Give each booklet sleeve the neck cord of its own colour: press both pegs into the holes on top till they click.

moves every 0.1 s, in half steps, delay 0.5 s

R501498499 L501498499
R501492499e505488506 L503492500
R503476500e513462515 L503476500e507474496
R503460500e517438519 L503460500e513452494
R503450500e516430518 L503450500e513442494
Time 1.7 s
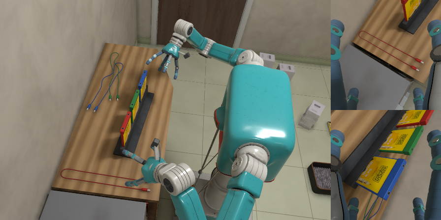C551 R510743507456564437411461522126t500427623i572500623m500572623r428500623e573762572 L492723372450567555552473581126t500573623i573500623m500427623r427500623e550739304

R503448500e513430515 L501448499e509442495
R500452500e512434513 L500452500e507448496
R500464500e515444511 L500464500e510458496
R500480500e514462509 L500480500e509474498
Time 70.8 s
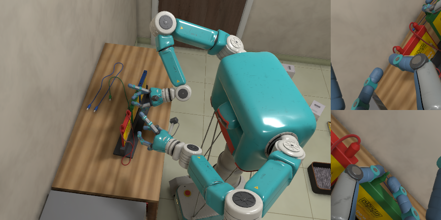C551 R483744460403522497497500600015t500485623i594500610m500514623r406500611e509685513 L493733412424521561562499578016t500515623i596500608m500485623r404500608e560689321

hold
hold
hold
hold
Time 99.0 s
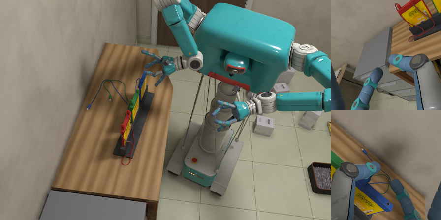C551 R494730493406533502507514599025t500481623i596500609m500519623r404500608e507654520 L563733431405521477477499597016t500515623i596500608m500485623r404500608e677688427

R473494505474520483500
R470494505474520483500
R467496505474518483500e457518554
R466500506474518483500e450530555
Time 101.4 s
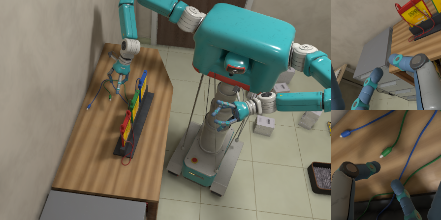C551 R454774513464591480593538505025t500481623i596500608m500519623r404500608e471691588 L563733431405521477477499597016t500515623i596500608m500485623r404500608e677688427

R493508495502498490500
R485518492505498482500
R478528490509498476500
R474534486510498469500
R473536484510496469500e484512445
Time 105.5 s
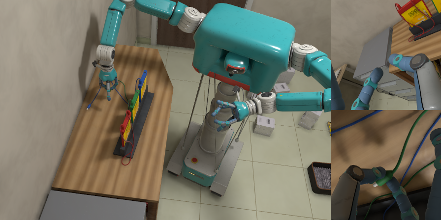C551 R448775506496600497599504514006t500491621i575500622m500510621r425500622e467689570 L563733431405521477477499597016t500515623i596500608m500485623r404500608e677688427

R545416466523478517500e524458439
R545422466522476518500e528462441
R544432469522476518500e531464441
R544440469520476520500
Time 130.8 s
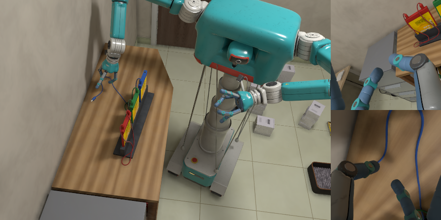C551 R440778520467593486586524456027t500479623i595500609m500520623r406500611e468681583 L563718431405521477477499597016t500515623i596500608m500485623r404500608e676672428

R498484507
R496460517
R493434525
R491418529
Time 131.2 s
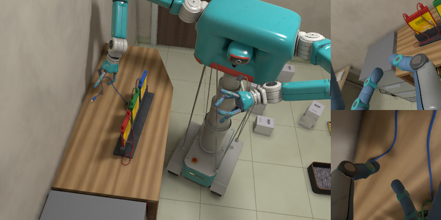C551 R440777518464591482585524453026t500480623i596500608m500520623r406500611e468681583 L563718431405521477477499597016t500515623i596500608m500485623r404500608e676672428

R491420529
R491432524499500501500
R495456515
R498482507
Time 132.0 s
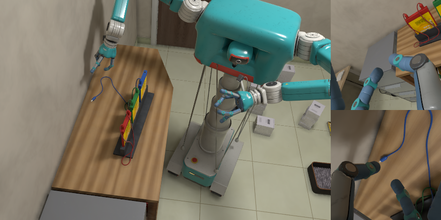C551 R437756526463591482585524452025t500481623i596500608m500519623r406500611e476676600 L563718431405521477477499597016t500515623i596500608m500485623r404500608e676672428

R478512460507502483500
R469518447508502479500
R465522440510504478500
R465522440511504477500e471506395
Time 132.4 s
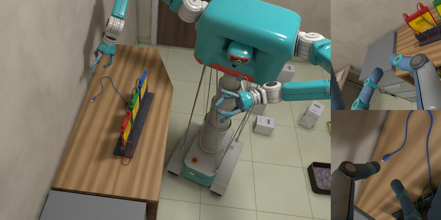C551 R437755526464591482585524452025t500481623i596500608m500519623r406500611e476676600 L563718431405521477477499597016t500515623i596500608m500485623r404500608e676672428

R468522443510504478500e478512397
R474528456505502485500
R486544478503502492500
R492550494
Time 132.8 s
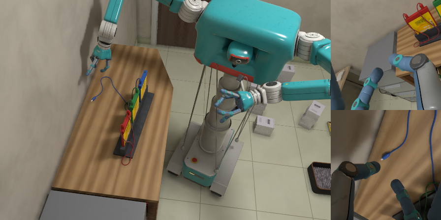C551 R432759517476596488586516452025t500481623i596500608m500519623r406500611e469678584 L563718431405521477477499597016t500515623i596500608m500485623r404500608e676672428

R499552501
R501550504
R500552503
R500552503
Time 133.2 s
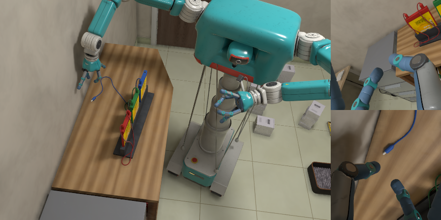C551 R427766506490599494587506451025t500481623i596500608m500519623r406500611e465682566 L563718430405521477477499597016t500515623i596500608m500485623r404500608e676672428

R501552501
R501550501e497528476
R500548503e499526474
R500540503
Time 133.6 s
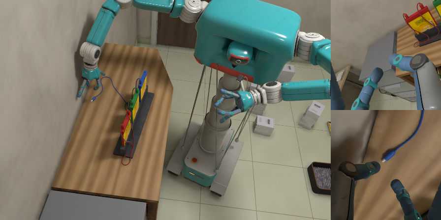C551 R426778505490599495587506451025t500481623i596500608m500519623r406500611e464688562 L563718431405521477477499597016t500515623i596500608m500485623r404500608e676672428

R500530503
R500514500
hold
Rt500505500m500497501r497500498
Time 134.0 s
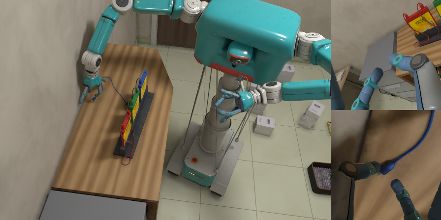C551 R426790505491599495587506451025t500481623i596500608m500519623r406500611e463694557 L563718431405521477477499597016t500515623i596500608m500485623r404500608e676672428

hold
Rt500505500
Rt500505500m500497501
Rt500505500m500497501
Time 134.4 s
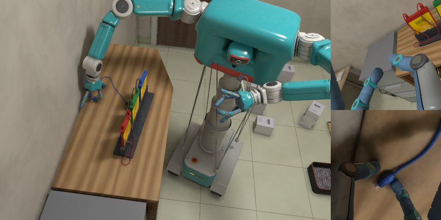C551 R426795505490599494587505451023t500481623i596500608m500517622r406500611e463697556 L564718431405521477477499597016t500515623i596500608m500485623r404500608e676672428

Rt500505500m500497501
Rm500501501
Rt500508495i499500501m500490494r502500502
R500506506t500515490i497500503m500479486r505500504
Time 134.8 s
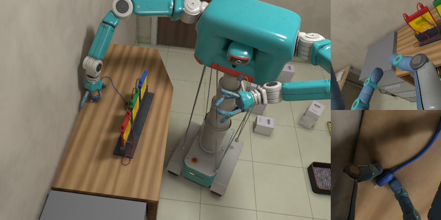C551 R426795505491599494587505451015t500486623i596500608m500514622r404500609e463697556 L564718431405521477477499597016t500515623i596500608m500485623r404500608e676672428

Rt500520485i495500504m500471478
R501494504i495500504m500473480r505500504
R503478503t500518487i495500504r505500504
R501460501i495500504r505500504
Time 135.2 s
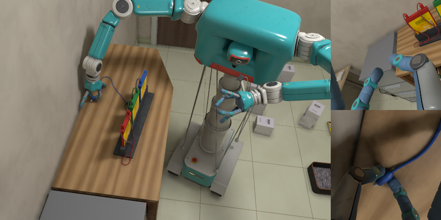C551 R426795505490599494587505451010t500490624i596500608m500513623r404500608e463697556 L564718431405521477477499597016t500515623i596500608m500485623r404500608e676672428

R501450501i494500504r506500504
R503450500i494500504r506500504
R500456500i494500504r505500503
R500468500i494500503r505500503
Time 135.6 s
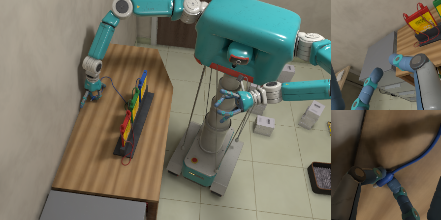C551 R426795505490599495587506451006t500492622i591500612m500511621r409500613e463695557 L563718431405521477477499597016t500515623i596500608m500485623r404500608e676672428

Ri494500503
Ri494500503r503500502
R501498501
hold
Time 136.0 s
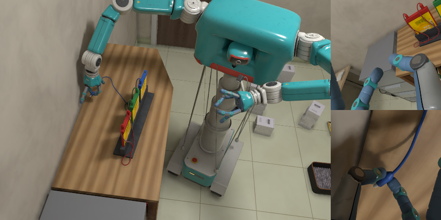C551 R426784505490599495587506451006t500492622i584500617m500511621r417500618e464690560 L563718431405521477477499597016t500515623i596500608m500485623r404500608e676672428

R509486498504498502500t500522483i498500501m500467473r499500499
R523468490511492504500t500523482m500466471
R539450481521486506500r499500499e507464478
R553434472526482509500t500524481r502500501
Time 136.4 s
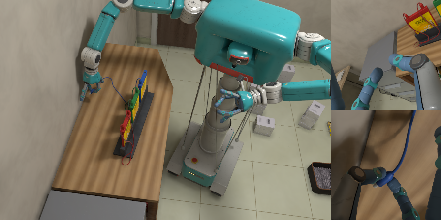C551 R426782505490599495587506451006t500492622i578500620m500511621r420500620e464689561 L563718431405521477477499597016t500515623i596500608m500485623r404500608e676672428

R559422467531480510500
R560420471531478510500
R561418470528476507500
R561416470527476506500
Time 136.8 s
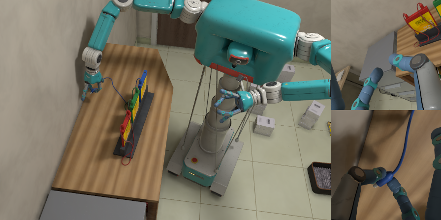C551 R429778504488599500589511455006t500492622i576500622m500511621r420500620e464685559 L563718431405521477477499597016t500515623i596500608m500485623r404500608e676672428

R563416468527474506500e523458453
R563420471527474506500
R565422474525474507500
R568422474524472506500
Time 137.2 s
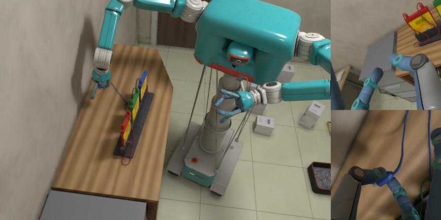C551 R441761497478596519593526473006t500492622i576500622m500511621r422500621e467677551 L563718431405521477477499597016t500515623i596500608m500485623r404500608e676672428

R569426479524470506500
R569432482522468504500
R567438486521468506500e535464464
R566448493522470507500
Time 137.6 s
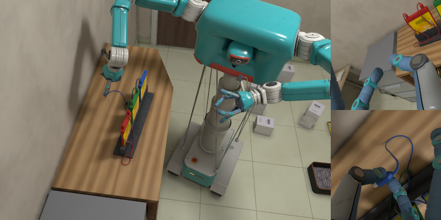C551 R455743491468589533594534497006t500492622i576500622m500511621r422500621e472668541 L563718431405521477477499597016t500515623i596500608m500485623r404500608e676672428

R567456497521470508500e539464468
R564464500519470507500e544458472
R559472506521470508500e548458473
R554480513521470508500e550460475
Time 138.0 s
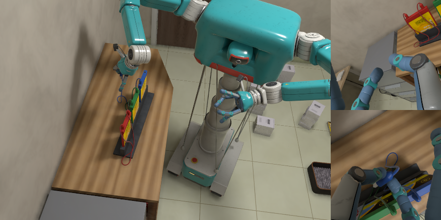C551 R470727486456581539590537525006t500492622i576500622m500511621r422500621e479661533 L563718431405521477477499597016t500515623i596500608m500485623r404500608e676672428

R547488517521470511500e543472476
R541494520522472513500e534484475
R535502522522474513500e537486473
R530506524523474514500e546480473
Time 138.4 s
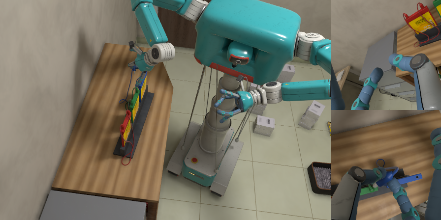C551 R485718486440570539577536553006t500492622i576500622m500511621r422500621e489652526 L563718431405521477477499597016t500515623i596500608m500485623r404500608e676672428

R524508530523474514500e543488473
R515510532525476516500
R507512532525478516500
R501516531527480516500e537502470
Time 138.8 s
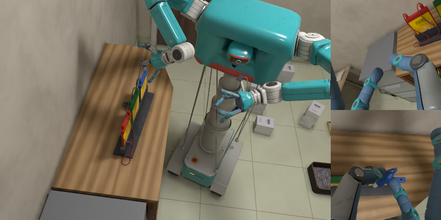C551 R493716489427559536562533572006t500492622i576500622m500511621r422500621e497647521 L563718431405521477477499597016t500515623i596500608m500485623r404500608e676672428

R495514534527480516500e546500470
R491512535527482516500e531510472
R486520536527484516500
R482534534526486514500
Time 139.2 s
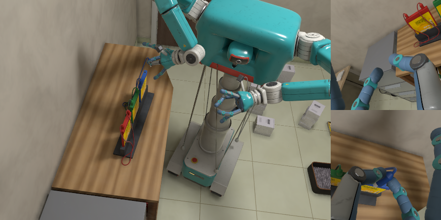C551 R497719495415543530543524587006t500492622i576500622m500511621r422500621e505646515 L563718431405521477477499597016t500515623i596500608m500485623r404500608e676672428

R487546528518490511500
R494556521
R496554514
R492546509499500501500
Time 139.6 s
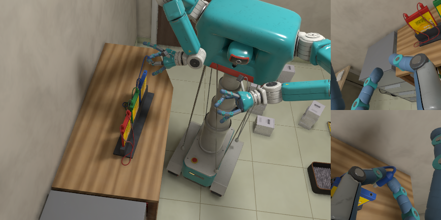C551 R495723502406523524526507596006t500492622i576500622m500511621r422500621e512648508 L563718431405521477477499597016t500515623i596500608m500485623r404500608e676672428

R493532507
hold
hold
hold
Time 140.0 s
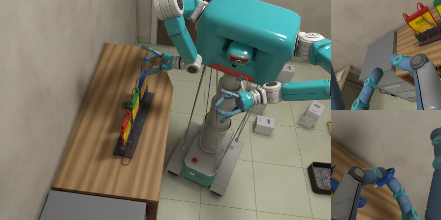C551 R493733506404517521521500598006t500492622i576500622m500511621r422500621e512660500 L563718431405521477477499597016t500515623i596500608m500485623r404500608e676672428

hold
R500498500
hold
hold
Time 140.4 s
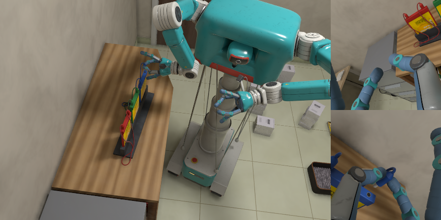C551 R492739507404516521521501598006t500492622i576500622m500511621r422500621e512665498 L563718431405521477477499597016t500515623i596500608m500485623r404500608e676672428

hold
R503500503
R505512506
R506524510
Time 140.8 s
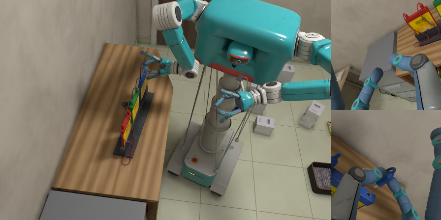C551 R492739507404517521521501598006t500492622i576500622m500511621r422500621e512665498 L563718431405521477477499597016t500515623i596500608m500485623r404500608e676672428

R501526513
R496520514
R495512512
R495508510
